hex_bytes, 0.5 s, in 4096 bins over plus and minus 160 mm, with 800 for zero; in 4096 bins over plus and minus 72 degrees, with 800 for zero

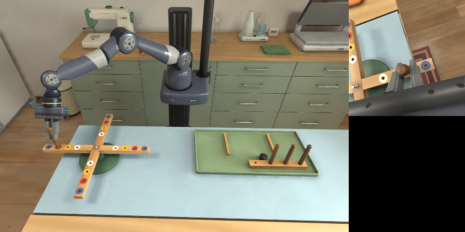R -487 631 630, -5 84 -54, -100 -1 6, 15. Base. Camera 766, 0 64 77, 100 1 0

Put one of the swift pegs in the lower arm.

7FB7FF800800800800AF0800800800
